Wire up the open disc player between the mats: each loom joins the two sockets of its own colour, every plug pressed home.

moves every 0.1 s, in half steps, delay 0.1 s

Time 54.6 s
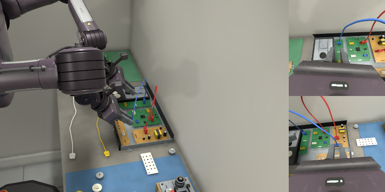C536 R501671449568570522528502404013e473576377 L500671499567572516513510401021e429588549

L425458543538552520500
L429472539538552520500
L437486533538552520500
R499500503 L446494528538552520500e451480524
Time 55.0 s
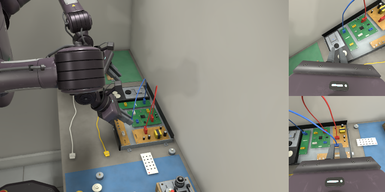C536 R501671450568570522528502404013e473576377 L485663508562578512473536411012e413578560

R497506522 L450500526536552522500e459482517
R494512542 L448504529536552522500e461490517
R494518546 L447508531536552520500e460508521
R493524536 L448508529535552518500e461518523
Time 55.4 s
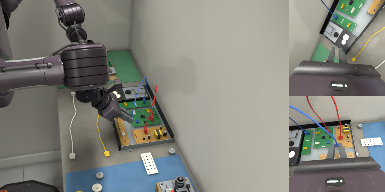C536 R501673455568570522528502404013e475577383 L474664515554583511436550442012e403575565

R494522521 L457506522530542516500e473512515
R497514509 L469504514523530512500
R500506500 L481502506513518508500
L490500503508510504500
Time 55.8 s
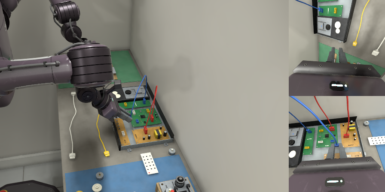C536 R500678460568570521528502404013e476581390 L465665519549586513418550473012e396577568

L496498501
R497498499
L497498499500500500500
hold
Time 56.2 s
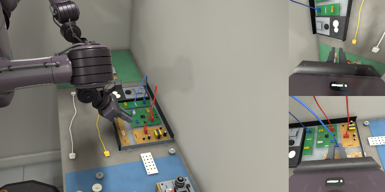C536 R501678460568570522528502404013e476581390 L465665520548587514417550476012e395577569

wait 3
R499500496 L501498496
hold
hold
R497498499
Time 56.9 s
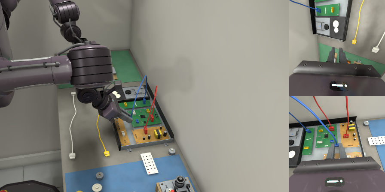C536 R501678460568570522528502404013e476581390 L465665520548587513417550476012e396577569

hold
hold
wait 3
R514504519
R530508536
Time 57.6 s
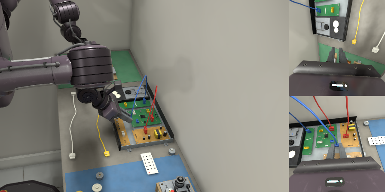C536 R501678460568570522528502404013e476581390 L465665520548587513417550476012e396577569

R529510537
R519510526
R510510512500500500500
R503510501
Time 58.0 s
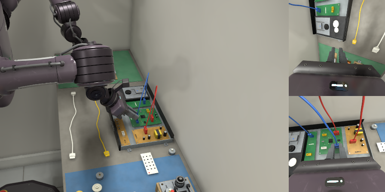C536 R507681468568570521528502404013e477584395 L465665520548587513417550476012e396577569

R497508499
hold
hold
hold
R499500496
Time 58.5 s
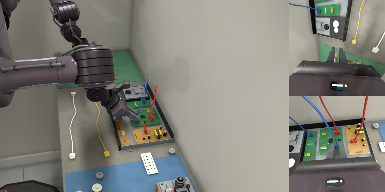C536 R507682468568570521528502404013e477585396 L465665520548587513417550476012e396577569

R499502496
R497506497
R499508498e501502508
R499512498
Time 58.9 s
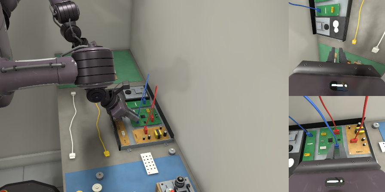C536 R507683468568570521528502404013e477585396 L465665520548587513417550476012e396577569

R499516498
R500520500
R500520500
hold
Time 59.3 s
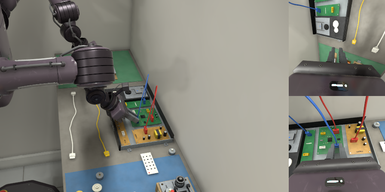C536 R507684467569569521528501404013e477586397 L465665520548587514417550476012e396577569

hold
hold
R499506498
R497496499
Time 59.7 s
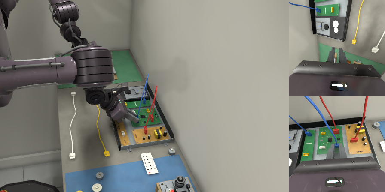C536 R507684467570568521528502404013e477586397 L465665520548587514417550476012e396577569

R497494499
hold
hold
R497494499
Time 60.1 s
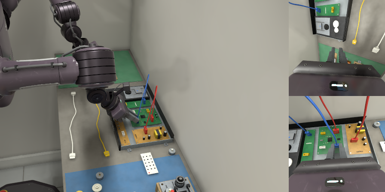C536 R507684467568570521528502404013e477586396 L465665520548587513417550476012e396577569

R497498497500500500500
hold
hold
hold
R497498499
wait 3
R497498497500500500510
R497498497500500500508
hold
